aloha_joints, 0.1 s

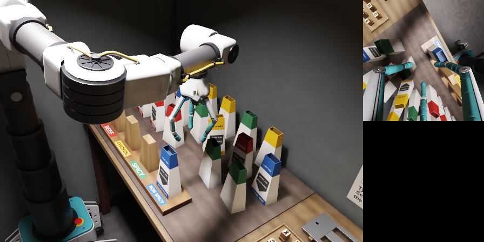R joints 46 81 -53 102 -97 86 82, 414 -435 1037, -2 1 -100, -45 89 2, 68, tips 0 -40 200, 35 21 200, -35 20 200. Torso joints 517. Base. Camera -37 -1039 1616, 46 67 -58, 84 -55 3
[0.807, 1.416, -0.917, 1.780, -1.688, 1.509, 1.439, 0.39, 0.000, -0.040, 0.200, 0.035, 0.021, 0.200, -0.035, 0.020, 0.200, 0.517, 0.000, 0.000, 0.000]

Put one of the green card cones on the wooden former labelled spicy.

[0.882, 1.259, -0.956, 1.572, -1.771, 1.525, 1.450, 0.39, 0.000, -0.040, 0.200, 0.035, 0.020, 0.200, -0.035, 0.020, 0.200, 0.517, 0.000, 0.000, 0.000]
